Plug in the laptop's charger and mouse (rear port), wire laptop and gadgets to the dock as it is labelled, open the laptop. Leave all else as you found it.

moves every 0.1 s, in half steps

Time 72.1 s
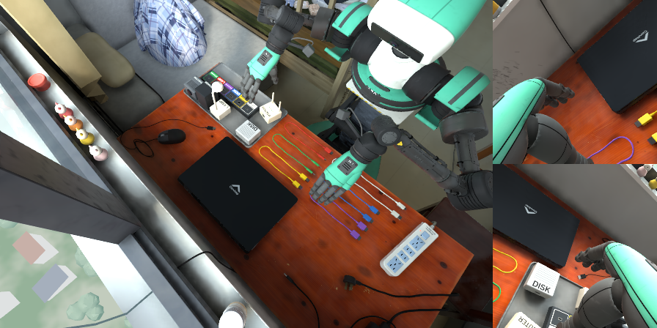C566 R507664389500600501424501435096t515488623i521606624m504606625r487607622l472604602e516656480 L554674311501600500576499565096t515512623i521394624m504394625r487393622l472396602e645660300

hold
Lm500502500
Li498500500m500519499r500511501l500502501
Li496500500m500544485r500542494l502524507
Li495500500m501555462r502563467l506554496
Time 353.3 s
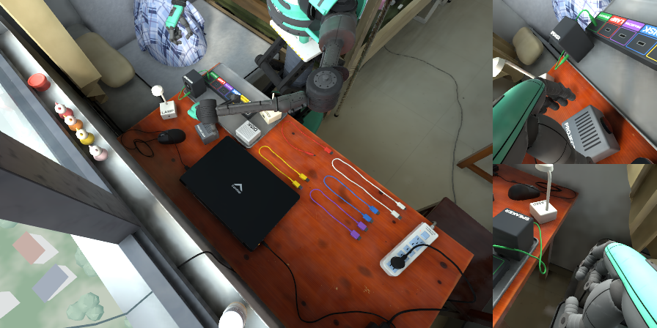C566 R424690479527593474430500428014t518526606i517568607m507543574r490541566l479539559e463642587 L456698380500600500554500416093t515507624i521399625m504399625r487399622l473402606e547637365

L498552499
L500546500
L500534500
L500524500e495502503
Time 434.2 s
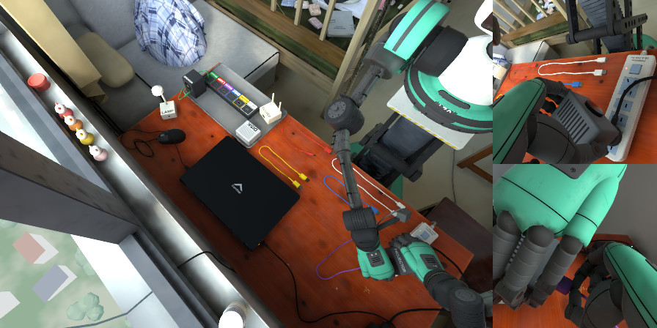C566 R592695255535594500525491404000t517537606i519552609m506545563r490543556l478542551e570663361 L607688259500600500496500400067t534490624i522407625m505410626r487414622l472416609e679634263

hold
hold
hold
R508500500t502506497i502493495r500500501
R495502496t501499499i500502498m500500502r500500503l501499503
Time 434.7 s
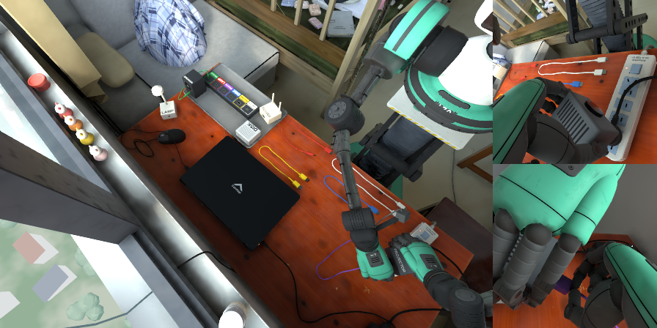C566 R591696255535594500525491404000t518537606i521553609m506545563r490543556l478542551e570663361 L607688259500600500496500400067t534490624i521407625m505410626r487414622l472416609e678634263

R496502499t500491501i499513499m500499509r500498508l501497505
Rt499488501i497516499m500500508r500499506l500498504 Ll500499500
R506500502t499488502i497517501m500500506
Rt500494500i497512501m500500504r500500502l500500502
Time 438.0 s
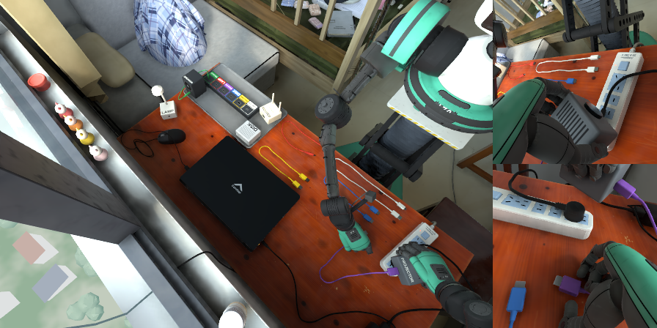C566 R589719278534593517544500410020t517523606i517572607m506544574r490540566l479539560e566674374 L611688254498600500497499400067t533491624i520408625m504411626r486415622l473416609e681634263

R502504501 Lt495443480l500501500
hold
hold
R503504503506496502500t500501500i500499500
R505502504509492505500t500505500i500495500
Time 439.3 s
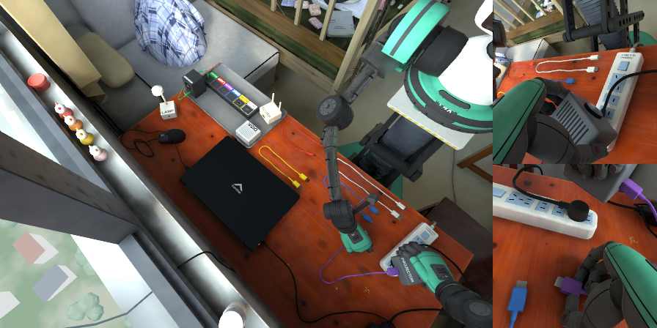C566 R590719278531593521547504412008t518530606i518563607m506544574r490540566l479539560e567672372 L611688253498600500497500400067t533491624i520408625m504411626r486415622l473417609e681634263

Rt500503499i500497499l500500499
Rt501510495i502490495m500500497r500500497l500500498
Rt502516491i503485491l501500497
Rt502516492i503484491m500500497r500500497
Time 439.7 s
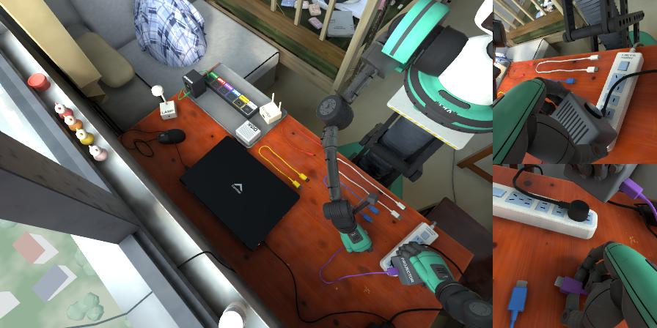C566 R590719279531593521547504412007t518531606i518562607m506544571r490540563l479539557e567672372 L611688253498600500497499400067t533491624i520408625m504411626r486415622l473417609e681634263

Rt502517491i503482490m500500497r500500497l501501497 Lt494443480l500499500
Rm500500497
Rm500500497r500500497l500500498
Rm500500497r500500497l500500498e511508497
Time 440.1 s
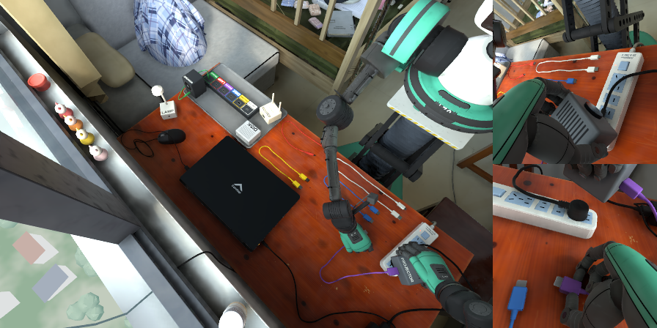C566 R590719279531593521547504412007t519531606i520562607m506544568r491540560l479540554e567672372 L611688253498600500497499400067t533491624i520408625m504411626r486415622l473416609e681634263

R501502503502498501500e520516496
Rm500500497r500501498l500501498e520516496
Ll500501500
hold
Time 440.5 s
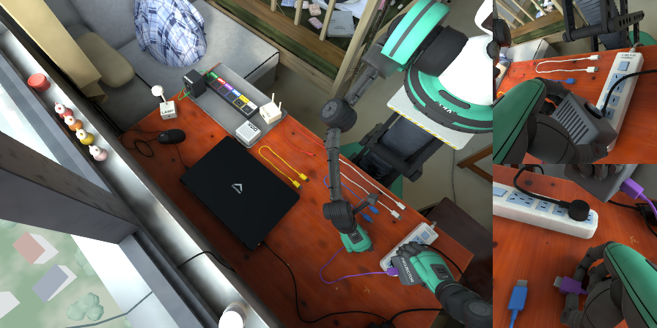C566 R590719279531593522547505412007t519531606i520562608m506544565r491541558l479540552e570675371 L611688253498600500497499400067t533491624i520408625m504411626r486415622l473416609e681634263

Rm500501498r499501499l500501499
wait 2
Rt501517491r500501499l500501499
Re515512498
R501504503e524518497
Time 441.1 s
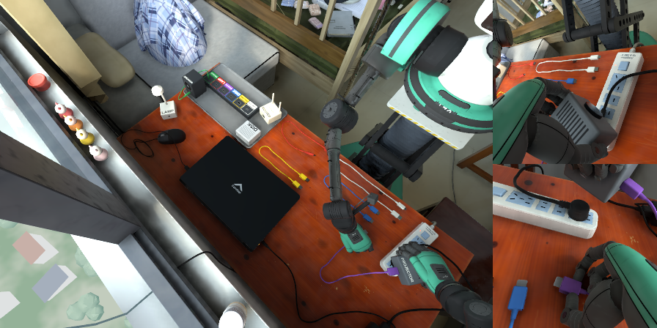C566 R590719279531593521547505412007t519531606i520562608m506545563r490542556l478542551e571676371 L611688254498600500497499400067t533491624i520408625m504411626r486415622l473417609e681634263

Re520514498
hold
hold
R501476504
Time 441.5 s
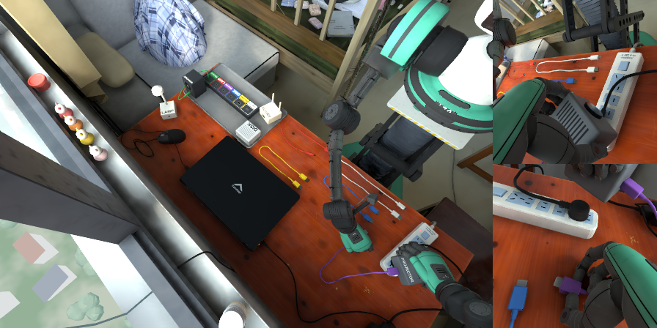C566 R590718279531593522547505412007t518532606i520562608m506545563r490542556l478542551e574677371 L611688253498600500497499400067t533491624i520408625m504411626r486415622l473417609e681634263

R497450510497498503500
R486428519488494513500t501516492i501484490r500501499
R477428535481490521500t501514493i501485491
R472438542478488524500
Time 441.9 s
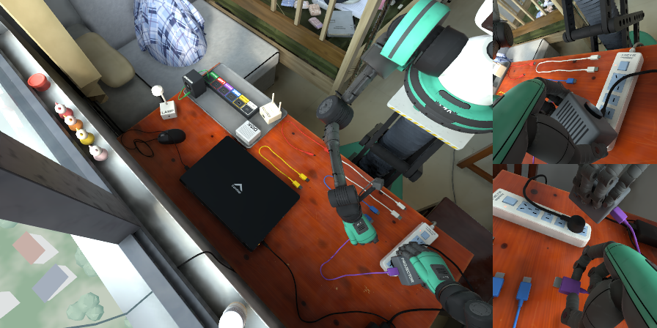C566 R586705283520597513551501414007t518532606i521562608m506545563r490543555l478542551e569678376 L611688253498600500497500400067t533491624i520408625m504411626r486415622l473417609e681634263

R472456544478488524500t502516492i499483490 L499496504
R470464543475488526500t503517490i503482489 L486494512500496500500
R472468544475488526500t502518490 L473490525499490502500
R469468545477488526500i504483489 L462486536499486502500
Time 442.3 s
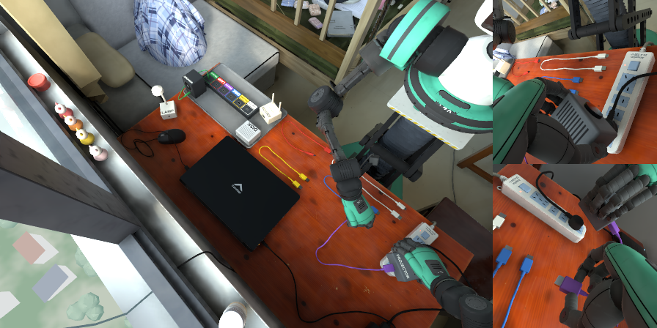C566 R579697292501600496559496419007t519531607i518562608m506545563r490543555l478542551e563679388 L607687257498600499502499400067t533491624i520408625m504411626r486415622l473417609e680634263

R469468545477488526500 L456484541499484502500e489492503
R470468543475488526500 L450484545499482502500e484490503
R472468544475488526500t500516491i503484490 L447482549497480503500e482490503
R471470545477488526500t500515492i503485491 L445480550499478504500e482494503
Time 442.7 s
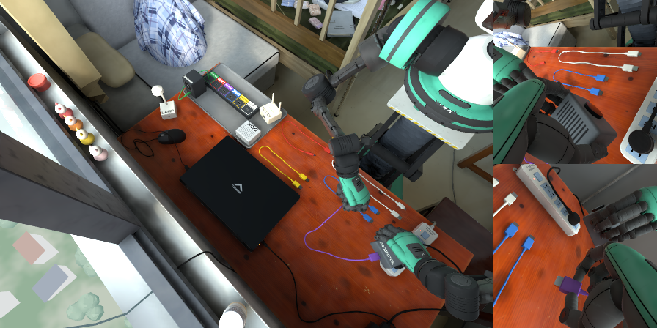C566 R572690300483596477566493425007t519532606i522561608m506545563r490543555l478542551e558679401 L596684266497600498515498401067t533491624i520408625m504411626r486415622l473417609e677633264

R469470545477488526500t500512494i502487493 L445480550499478504500e478494504
R470470543477488526500t501510495i498489493 L445482550499480502500e473494506
R468468542475488526500t501507497i499491495m500500499 L445480550499480504500e475492507
R470472543475488526500 L445482550499480504500e475492507
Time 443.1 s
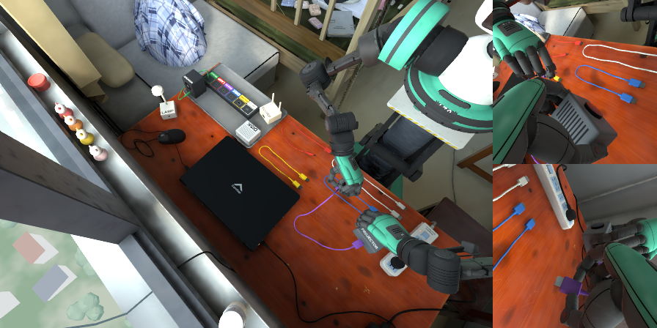C566 R564684308469585458574494433007t519531607i519562608m507545562r490543555l478542551e556678416 L584681276496600497530498405067t533491624i520408625m504411626r486415622l473417609e672632265

R469472545477488526500t501508496 L447482550499480504500e472490508
R468472542477488526500 L447482550499480502500t493443480l500499500e467490511
R468470542475488526500t500507496 L444480552499480504500e467488513
R470472543475488526500t500508496m500500501 L444482552499480504500e469488513
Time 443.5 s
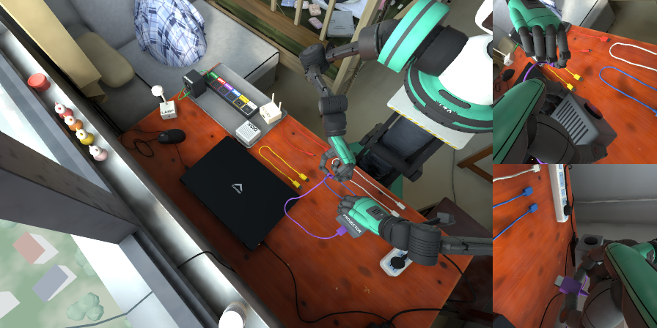C566 R557677316458569441580497440007t519531607i518562608m507545562r490543555l478542551e557674433 L572678287496600495544498410067t532491624i520408625m504411626r486415622l473416609e665630267

R468472542475488526500 L445480550499480504500e466486515
R468472542477488526500 L445480550499480504500e463486518
R469472540477488526500t500510495i502489494 L447482550499480504500e462484520
R473478533480490523500t499507496i501491495 L447480550499478504500e462484522
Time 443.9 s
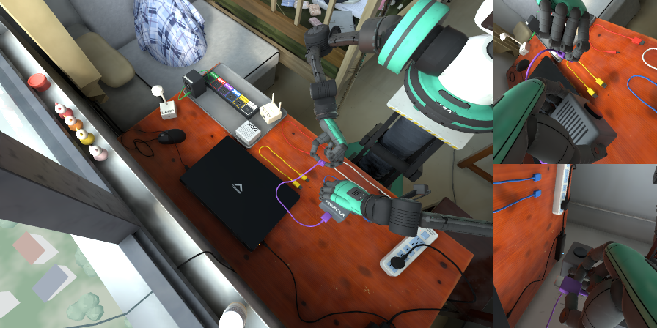C566 R550671324453549426585502447007t519531607i519562608m506545563r490543555l478542551e560666449 L560674297495600494557498418067t532491624i520408625m504411626r486415622l473416609e657627271

R482486526485494516500t499509495i501490494 L447482550499478502500e461482525
R490490513t499508496i501491495m500500499 L445482550499480502500e459480529
R497496503497498503500t500507497 L445482548499480504500
Rt500507497 L450484545499482504500
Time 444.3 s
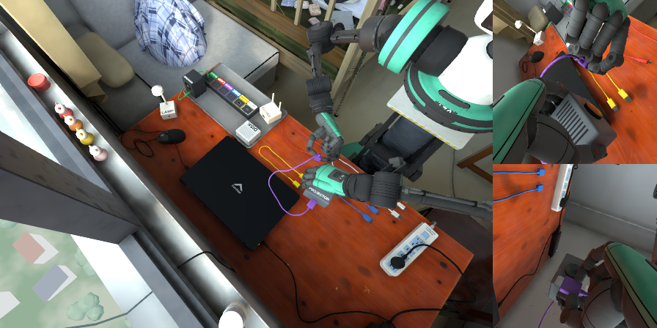C566 R548669327453542423586504449007t519531607i518562608m507545562r490543555l478542551e563666454 L549671307495600493569498427067t532491624i520408625m504411626r486415622l473416609e648623277

L456482541499484504500
L465484533497486501500
L473488525499488502500t492438475i500544492m501525495r502509499l500502500
L485492516499494502500
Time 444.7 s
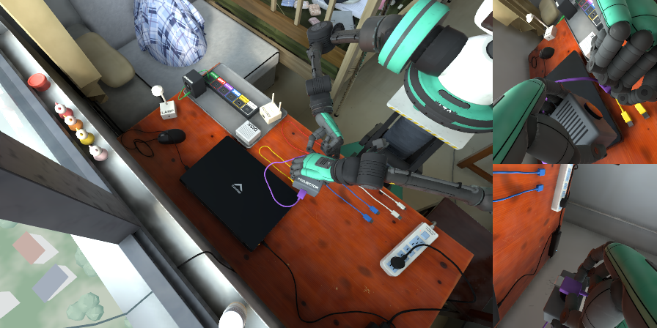C566 R548669327453542423586504449007t519531607i518562608m507545562r490543555l478542551e563666454 L542669313495600491575498434067t531491624i520408625m503411626r486415622l473416609e642621283

hold
Lt493438474l500503500
hold
hold
B500499500
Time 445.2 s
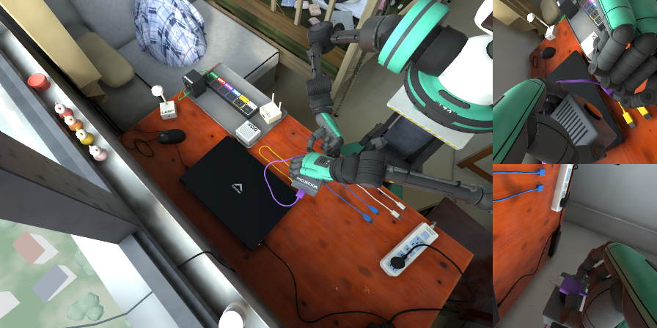C566 R548669327453542423586504449007t519531607i518562608m507545562r490543555l478542551e563666454 L541669313495599491575498434067t530492624i519408625m503412626r486415622l472418609e641621283

Ll500503500 B501494498
B502486494
B503477491
Ll500504500 B504469488
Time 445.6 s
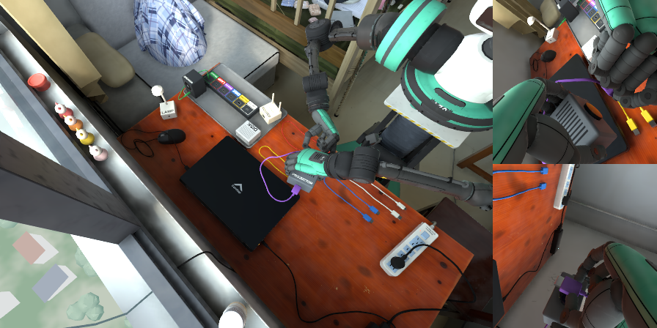C566 R545669329452542423586505448007t519531607i518562608m507545562r490543555l478542551e560666458 L538669316494599491575499433067t530492624i519408625m503412626r486415622l472418609e636621286

B504461485
B505454482
Ll501505501 B506448480
B506443477
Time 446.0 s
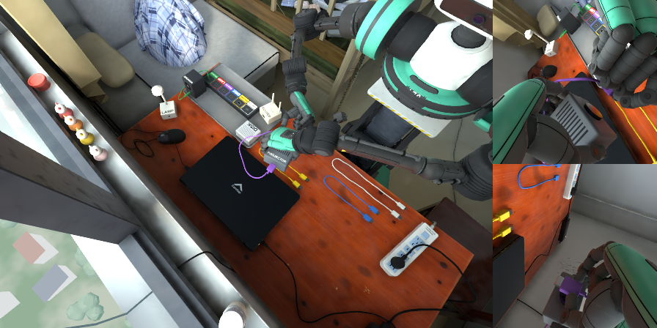C566 R526669349448542426583504444007t519531607i518562608m507545562r490543555l478542551e549666475 L518669336494599492571498429067t531492624i519409625m503412626r486415621l472419609e616621299

B506439476
Rt499507496m500500501 Ll500503500 B507436475
B507435475
B507435474
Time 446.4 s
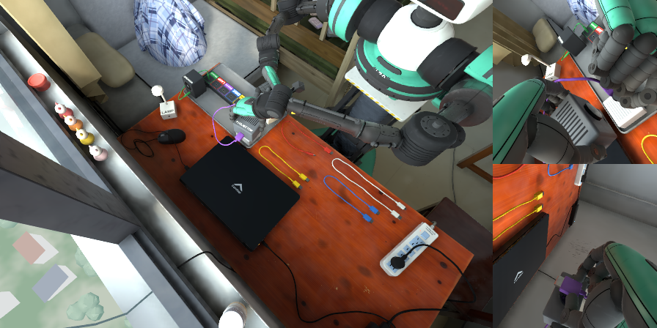C566 R502669376442542430578504438007t519531606i518562608m506545563r490543555l478542551e535666499 L494669364493599492565498424067t531492624i519409625m503412626r486415621l472419609e589621320

B507437475
B507439476
R502498501 B506443478
B506447479
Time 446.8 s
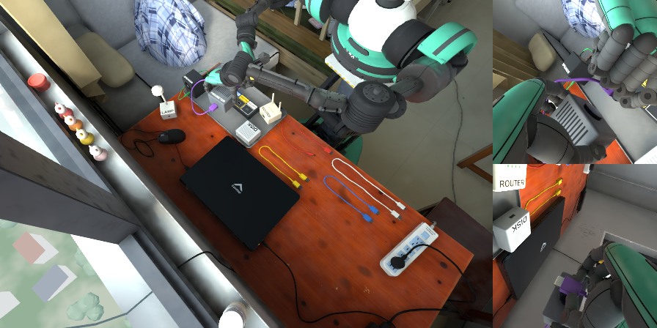C566 R484669400438542434574504433007t518531606i518562608m506545563r490543555l478542551e523666524 L474669389493599492561498420067t530492624i519409625m503412626r486415621l472419609e564621341

B505453482
B504460484
B504468488
B503477491
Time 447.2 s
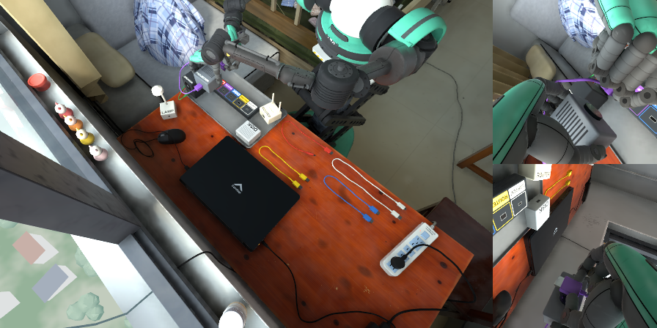C566 R469669423435542437570504429007t518531606i518562608m506545563r490543555l478542551e516666542 L459669412493599492556498417067t531492624i519409625m503412626r486415621l472419609e549621357

B502486494
B501494497
hold
hold
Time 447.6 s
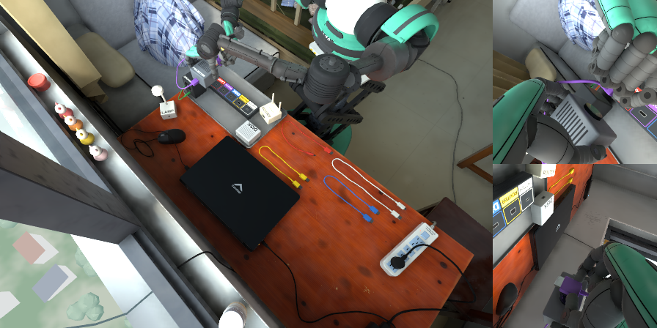C566 R466669427434542438570504428007t518531606i518562608m506545563r490543555l478542551e515666545 L456669416493599493555498417067t530492624i519409625m503412626r486415621l472419609e545621360

hold
hold
hold
hold
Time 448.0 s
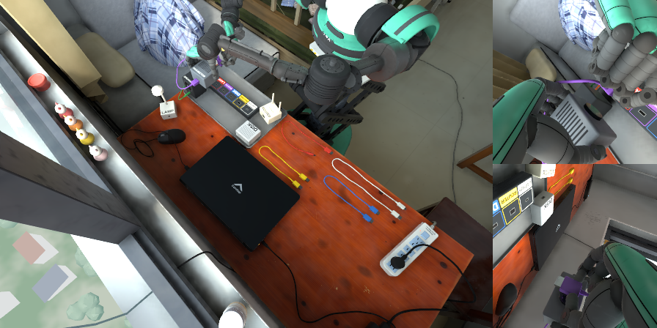C566 R466669427434542438570504428007t518531606i518562608m506545563r490543555l478542551e515666545 L456669416492599493555498417067t530492624i519409625m503412626r486415621l472419609e545621360

R502520501 L502524501
R503544503t498507497 L502552501
R503566505 L501582503
R503574505 L499592502e495540503
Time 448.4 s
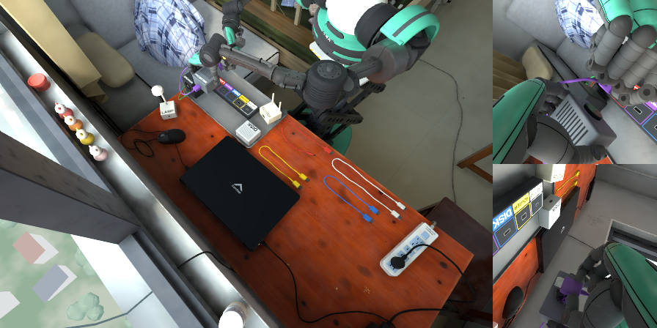C566 R467677427434542438570504428008t517531607i518562608m506545563r490543555l478542551e518669546 L456679416492599493555498417067t530492624i519409625m503412626r486415621l472419609e545626360

R503568503 L501584503e494536505
R503548503 L501558503e497526503
R501526503 L501530503
L502506501
